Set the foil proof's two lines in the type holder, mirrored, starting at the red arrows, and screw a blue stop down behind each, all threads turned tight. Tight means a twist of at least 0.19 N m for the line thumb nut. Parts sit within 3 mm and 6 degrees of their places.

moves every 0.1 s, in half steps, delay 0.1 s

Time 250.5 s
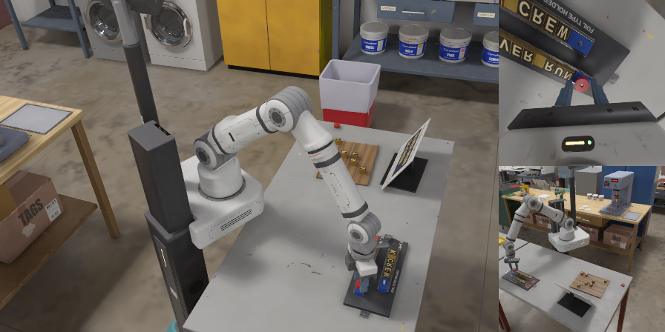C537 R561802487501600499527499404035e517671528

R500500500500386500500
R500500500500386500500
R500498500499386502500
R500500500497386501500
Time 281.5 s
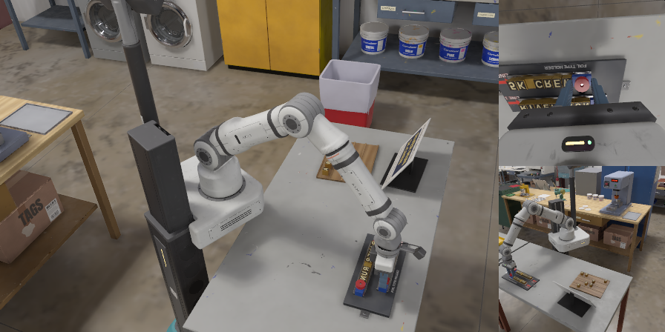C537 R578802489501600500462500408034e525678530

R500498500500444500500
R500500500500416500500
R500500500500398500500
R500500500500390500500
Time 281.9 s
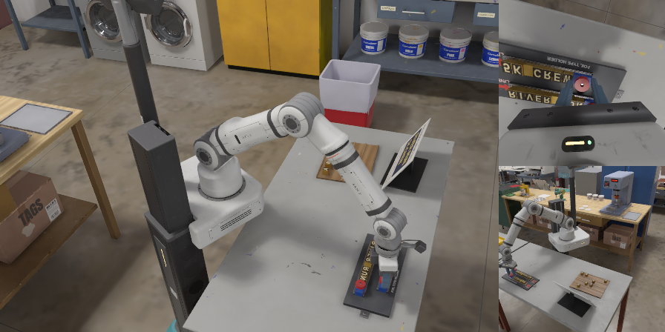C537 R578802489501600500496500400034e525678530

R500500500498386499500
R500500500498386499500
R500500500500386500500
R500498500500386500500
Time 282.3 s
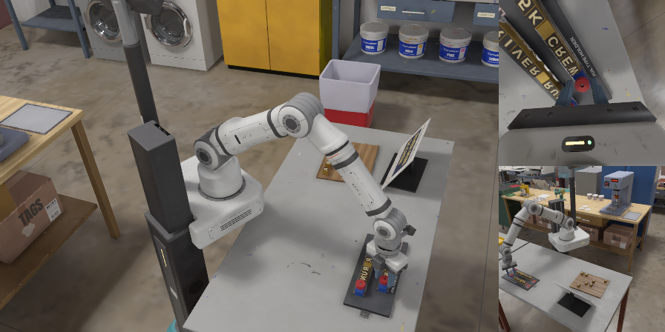C537 R578802489501600500569499428034e525678530

R500500500500386500500
R500500500498386499500
R500500500498386499500
R500500500500386500500
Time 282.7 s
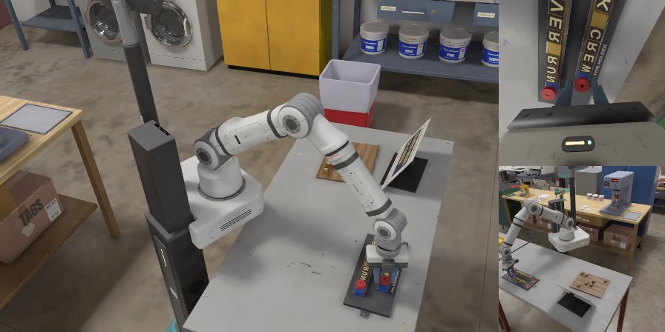C537 R578802489501600501600499500034e525678530

R500500500500386500500
R500500500498386499500
R497500501498386499500
R499498502497386501500
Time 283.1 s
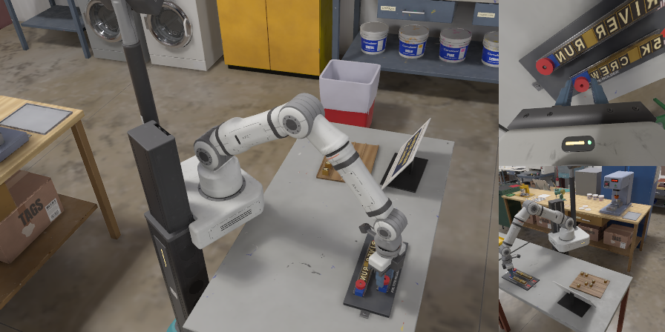C537 R578802489501600501569499573034e525678530

R500500500499386502500
R501500498500386500500
R500500500500388500500
R500500500498388499500
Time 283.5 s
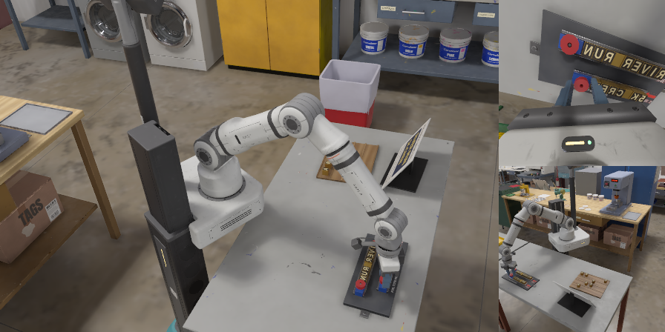C537 R578802489500600501494499600034e525678530

R499500502498386499500
R500500500500386500500
R500498500500386500500
R500500500500386500500
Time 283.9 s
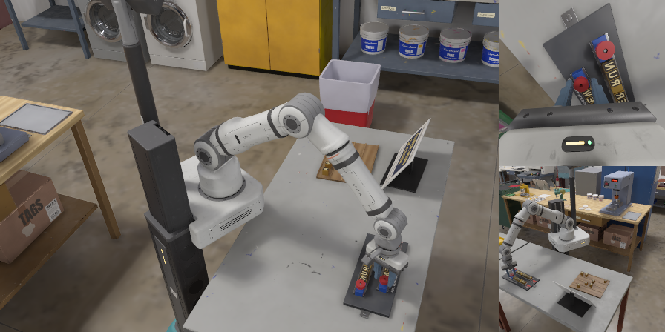C537 R578802489500600501424500565034e525678530

R500500500498386499500
R500500500498386499500
R500500500500390500500
R500500500500404500500
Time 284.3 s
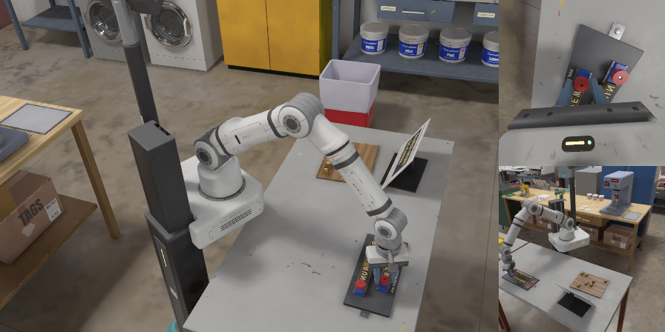C537 R578802489500600500401500490034e525678531

R500500500500424500500
R500498500500456500500
hold
R500500500
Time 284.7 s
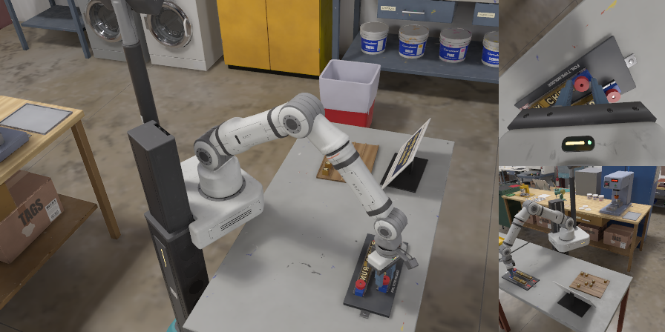C537 R578802489500600500420500440034e525678530

hold
R500500500500500500484
hold
hold
hold
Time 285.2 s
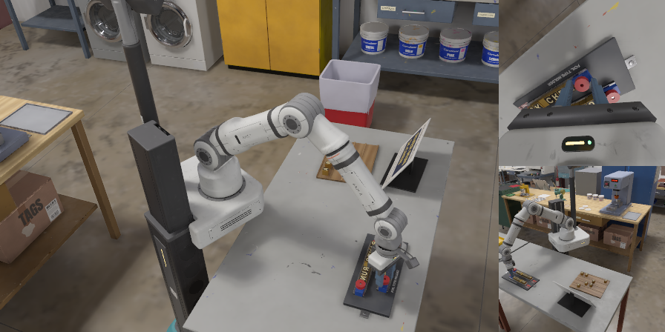C537 R578802489500600500421500439032e525678530

hold
hold
R500500500500506500500
R500500500500528500490
R500500500500554500500
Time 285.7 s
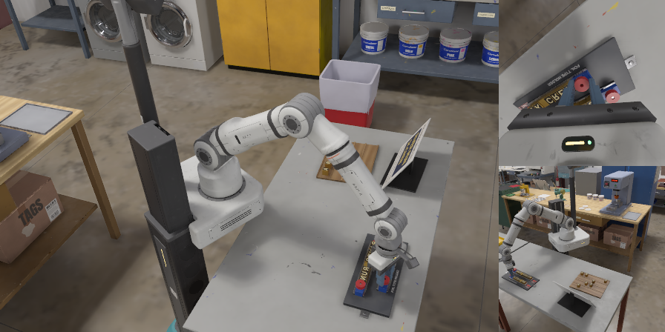C537 R578802489500600500420500440026e525678530

R500500500500582500500
R500500500500602500500
R500500500500612500500
R500500500500614500500
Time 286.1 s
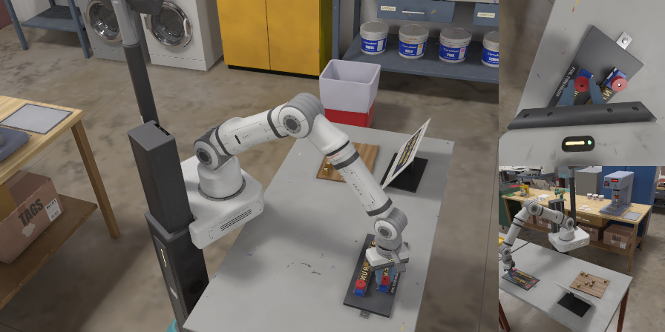C537 R578802489500600500401500489026e525678530

R500500500500614500500
R497500501502614501500
R497500501502614501500
R497500501502614501500
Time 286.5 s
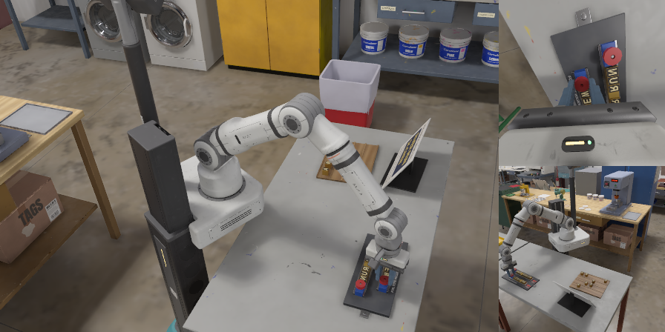C537 R578802489500600500424500564026e525678530

R497500501502614501500
R497500501503614499500
R497500501503614499500
R497500501502614501500
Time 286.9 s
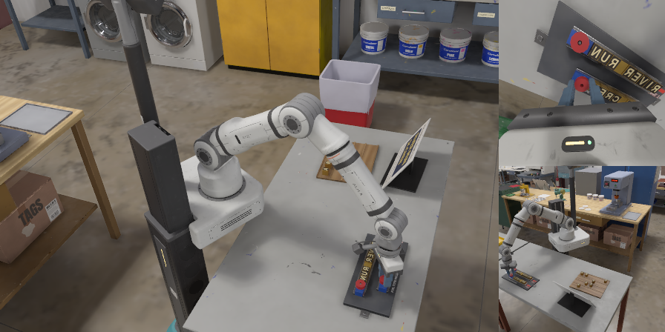C537 R578802489500600500494500600026e525678530

R497500501502614501500
R497500501502614501500
R499500502502614501500
R499498502503614499500
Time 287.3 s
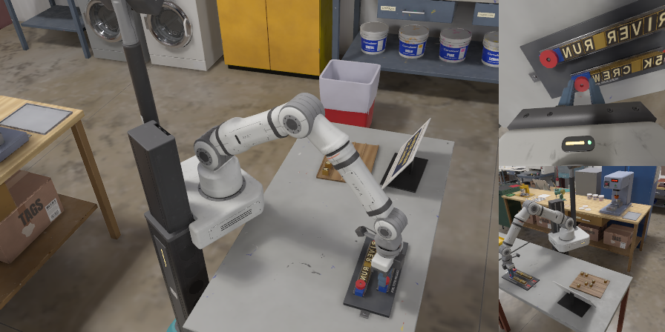C537 R578802489500600500568500573026e525678530

R499498502503614499500
R499498502503614499500
R499498502503614499500
R499498502503614499500
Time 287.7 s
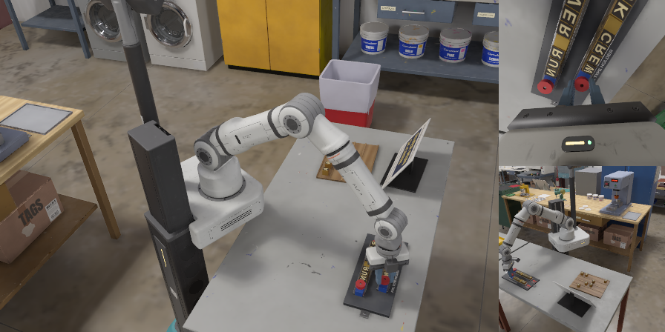C537 R578802489500600500600500501026e525678530

R499498502503614497500
R499498502501614496500
R499498502501614498500
R499498502501614498500
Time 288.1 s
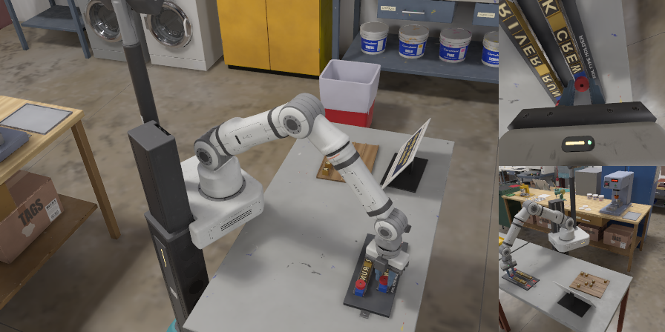C537 R578802489500600501569500428026e525678530

R499498502501614498500
R499498502501610498500
R499498502501596498500
R499498502500576500510
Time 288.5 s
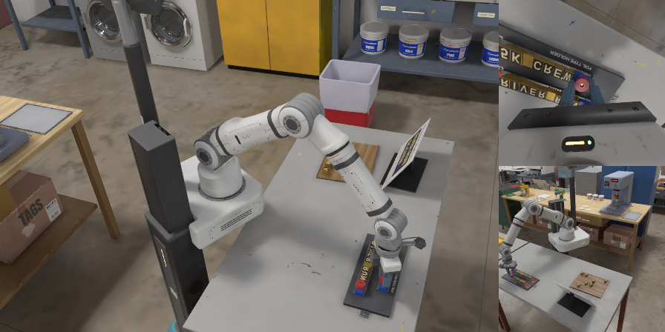C537 R578802489500600500496500400026e525678530

R500498500500544500509
hold
hold
R500500500500496500500
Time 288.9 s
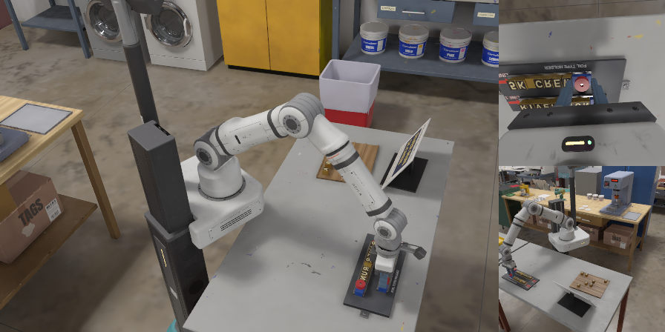C537 R578802489500600500462500408035e525678530

R500500500500472500500
R500500500500444500500
R500500500500416500500
R500500500498398499500
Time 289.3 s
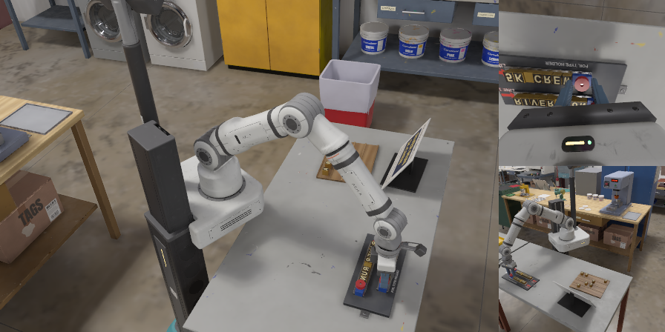C537 R578802489500600500480500402035e525678530

R500498500498390499500
R499498502500386500500
R500500500500386500500
R500500500500386500500
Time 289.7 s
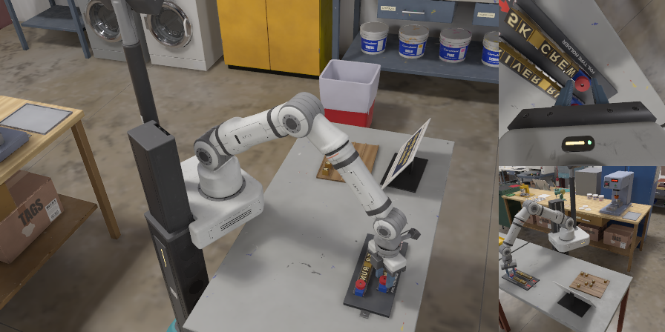C537 R578802489501600500553500415035e525678530

R500500500500386500500
R500500500500386500500
R500500500500386500500
R500500500498386499500
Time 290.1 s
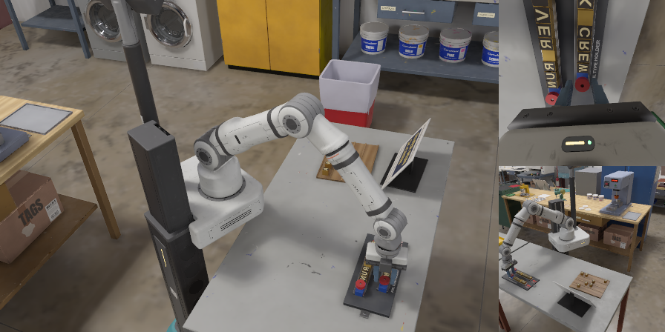C537 R578802489501600501598500480035e525678530

R500500500498386499500
R500500500500386500500
R500498500500386500500
R500500500500386500500
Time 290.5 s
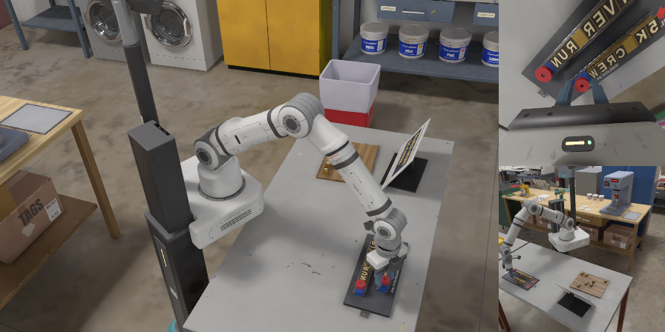C537 R578802489501600501582499557035e525678530

R500500500498386499500
R500500500498386499500
R500498500498386499500
R500498500500386500500
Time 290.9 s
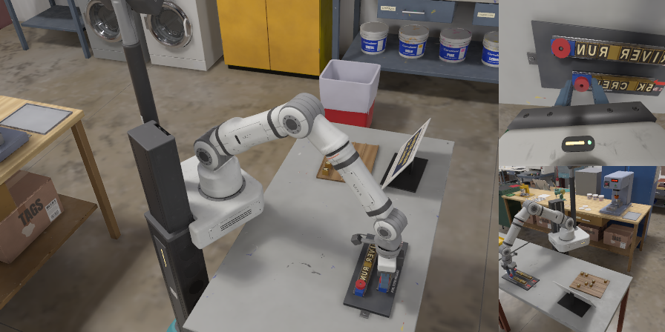C537 R578802489501600501515499599035e525678530

R500500500500386500500
R500500500498386499500
R498500499498386499500
R500500500498386499500
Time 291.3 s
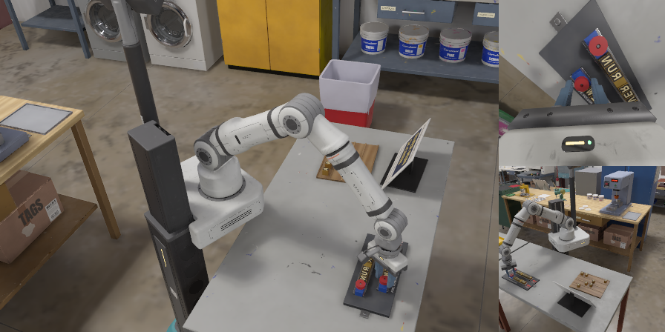C537 R578802489500600501438500579035e525678530

R500500500500388500500
R500500500500388500500
R500500500498386499500
R500500500498388499500
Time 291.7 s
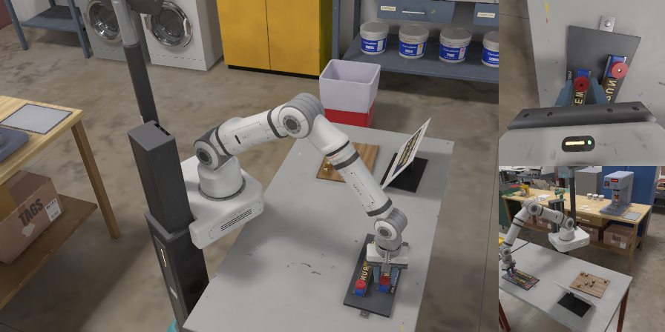C537 R578802489500600501401500510035e525678530

R500498500498404499500
R500498500500426500500
R500500500500458500500
R500500500500484500500
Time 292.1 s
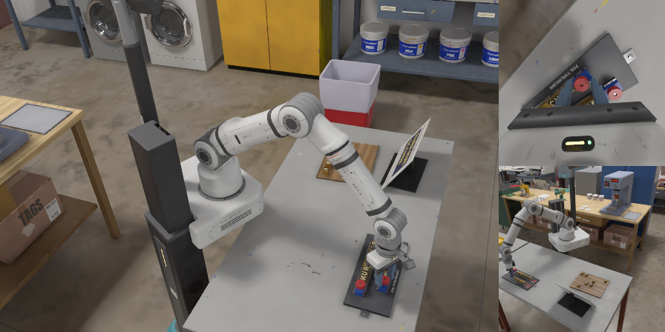C537 R578802489500600500416500445035e525678530

hold
hold
R500500500500500500483
hold
hold
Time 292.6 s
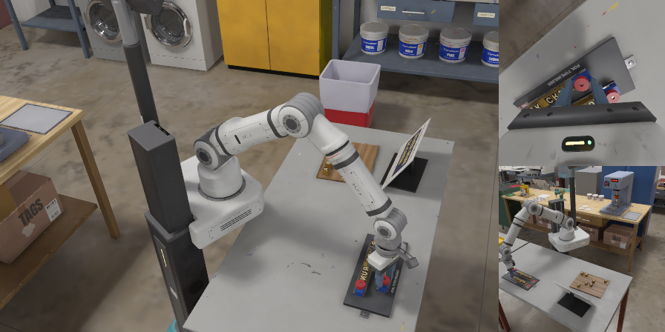C537 R578802489500600500421501439035e525678530

hold
hold
hold
R500500500500504500500
R500500500500528500500
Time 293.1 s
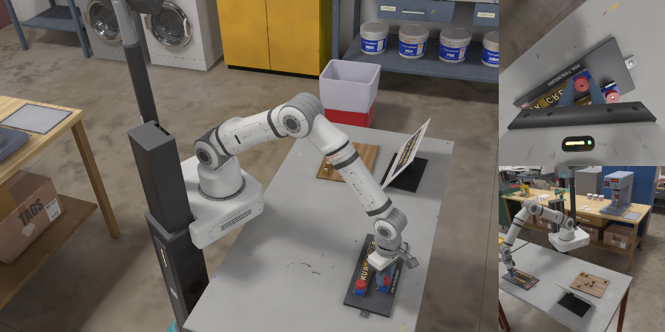C537 R578802489500600500421500439027e525678530

R500500500500556500500
R500500500500584500500
R500500500500602500500
R500500500502610501500
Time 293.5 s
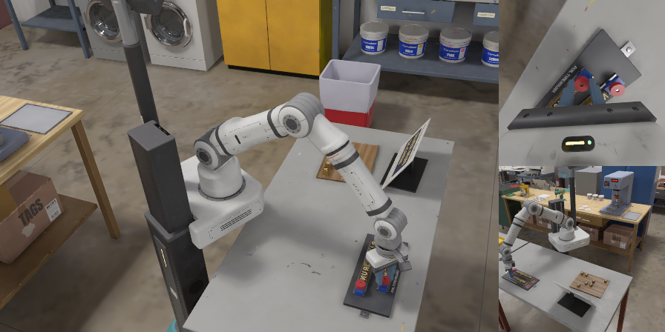C537 R578802489500600500404500470027e525678530

R500500500502614501500
R498500499502614501500
R498500499502614501500
R498500499502614501500
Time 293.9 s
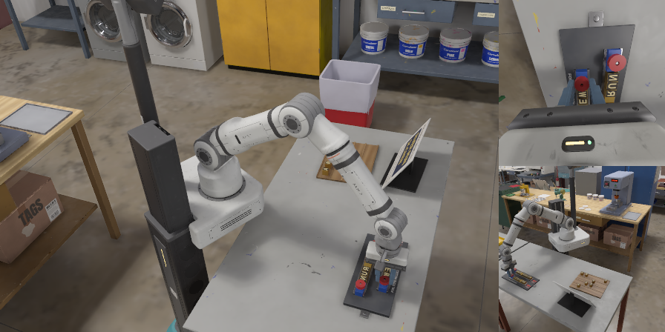C537 R578802489500600500412500548027e525678531

R497500501503614499500
R497498501503614499500
R497498501503614499500
R497498501502614501500
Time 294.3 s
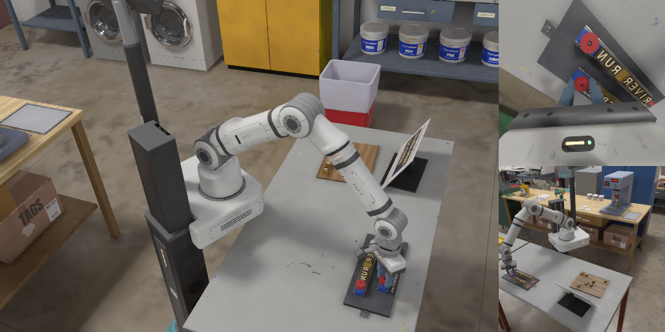C537 R578802489500600500474500597027e525678530

R497498501503614499500
R497498501503614499500
R497498501503614499500
R497498503503614499500
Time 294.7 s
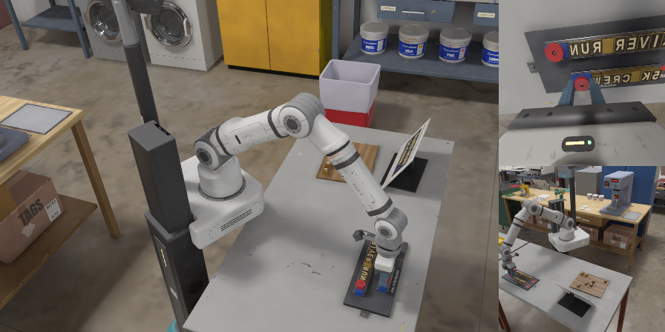C537 R578802489500600500552500585027e525678530

R499498504503614499500
R499498504503614499500
R499498504503614497500
R499498504503614497500
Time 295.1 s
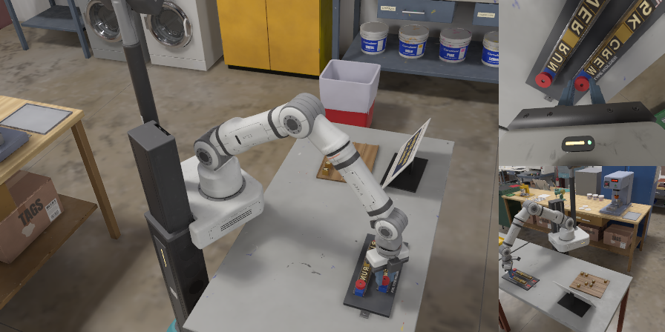C537 R578802489499600500598501521027e525678530

R499498504503614497500
R499498502501614496500
R499498502501614496500
R499498502501614496500
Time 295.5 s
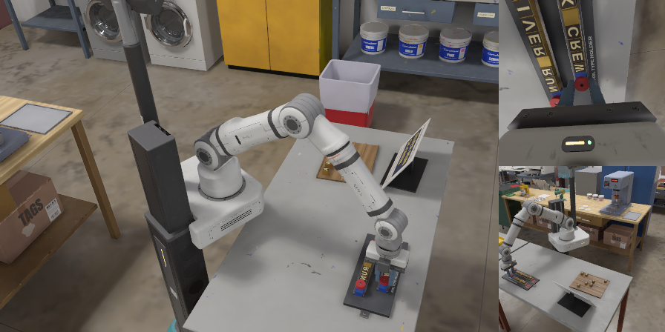C537 R578802489499600500583501444027e525678530

R501498503501614498500
R501498503501614498500
R501498503501612498500
R501498503501596498500
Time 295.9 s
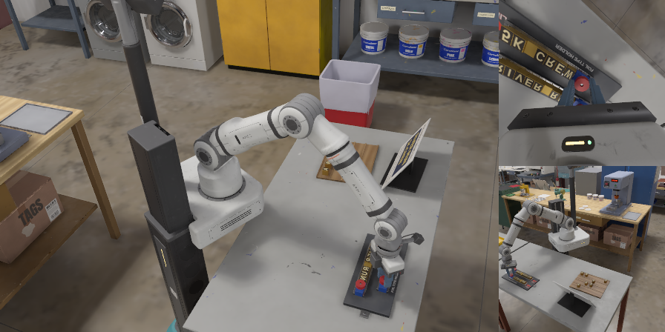C537 R578802489500600501516501401027e525678530

R500498500501576498510
R500498500500544500507
hold
hold
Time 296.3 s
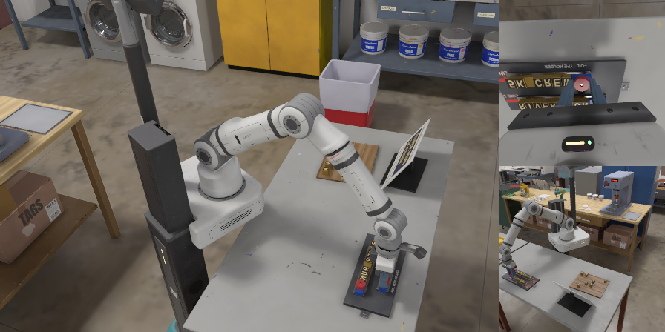C537 R578802489500600500462500407034e525678530

R500500500501496498500
R500500500501472498500
R500500500498444499500
R500500500498416499500
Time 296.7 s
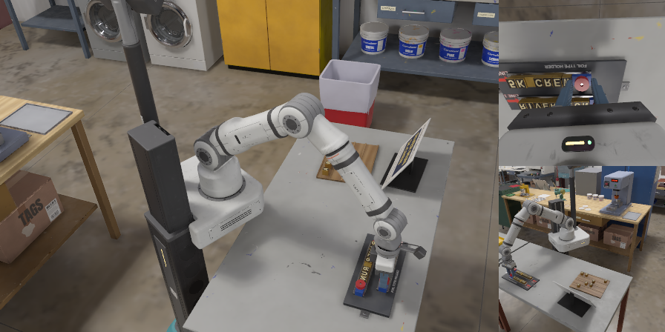C537 R578802489501600501468501405034e525678530

R501498503500398500500
R500498500500390500500
R500500500498386499500
R500500500498386499500
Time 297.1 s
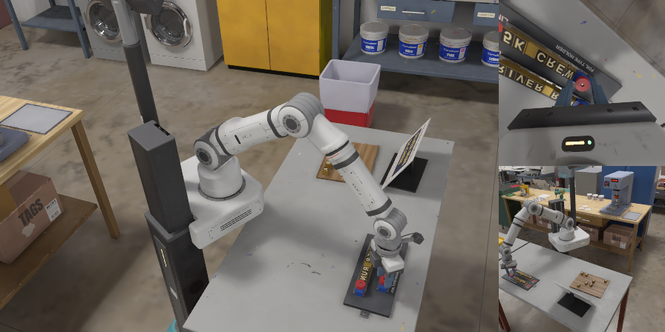C537 R578802489501600501534500406034e525678530

R500500500500386500500
R500498500500386500500
R500500500500386500500
R500500500498386499500
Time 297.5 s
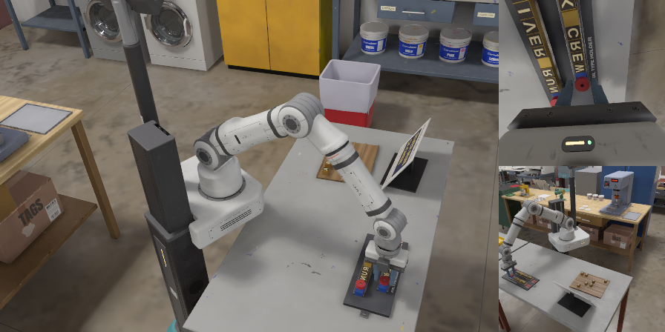C537 R578802489501600501592499461034e525678530

R500500500498386499500
R500500500500386500500
R500498500499386502500
R500500500498386499500
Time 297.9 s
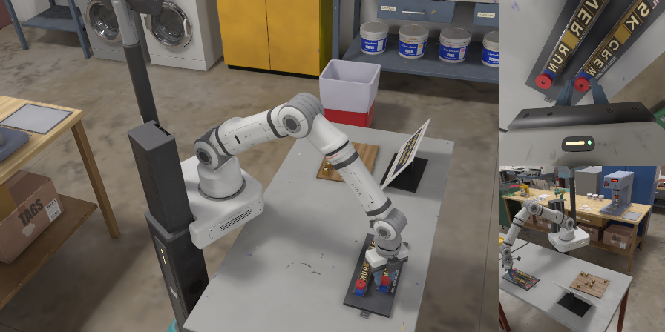C537 R578802489501600501592499540034e525678530

R500500500498386499500
R498500499500386500500
R500500500500386500500
R500500500500386500500
